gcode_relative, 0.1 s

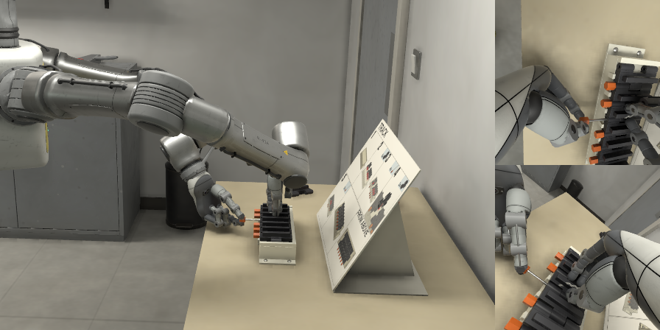R 612 -385 65, 1 3 -100, 36 93 3, 11, tips 16 37 134, 25 65 136, 6 64 135, -11 43 72. L 529 -360 42, 41 -87 -27, -10 -33 94, 0, tips 17 -38 134, 18 -59 135, 7 -47 70, -11 -45 62. Base. Camera -52 -1755 645, 38 88 -30, 92 -39 2

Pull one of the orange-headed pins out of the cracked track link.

T1 G91 G1 X0.0 Y0.0 Z0.0 A0.0 B0.0 C0.0 S12.6
T2 G91 G1 X-4.3 Y1.6 Z0.1
